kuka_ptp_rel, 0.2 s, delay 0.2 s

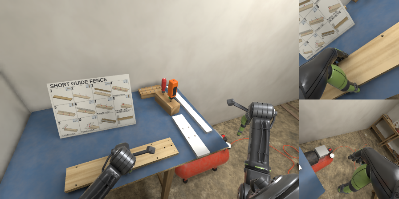R joints 3 27 51 101 2 -89 20, 295 -660 905, 1 -1 -100, 34 -94 1, 84, tips 15 -3 124, 21 95 127, 4 96 125, -12 97 122, -27 96 107. L joints 32 -1 -63 91 -2 -85 58, 437 -98 829, 0 -1 -100, -99 13 0, 89, tips 15 3 125, 21 -102 125, 4 -101 125, -12 -101 121, -27 -96 107. Torso joints 470. Base. Camera 99 -43 1450, 69 -35 -63, -45 -89 0

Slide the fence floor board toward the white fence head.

R: PTP_REL {A1 -0.01, A2 -0.01, A3 0.02, A4 0.12, A5 0.00, A6 -0.08, A7 0.00}
L: PTP_REL {A1 0.79, A2 0.13, A3 -1.86, A4 -1.17, A5 0.69, A6 1.05, A7 1.86}
L: GRIP(74.5)
